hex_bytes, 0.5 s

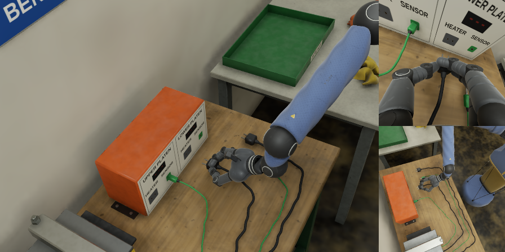R -18 1129 880, -66 58 48, 40 -28 87, 10, tips 0 -17 173, 15 -3 167, -15 34 179. Base. Camera 1200, -7 72 69, 100 9 0

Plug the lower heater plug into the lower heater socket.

9428679A377A7E3801FFF8008008008008008008007EF7EE8008007FD
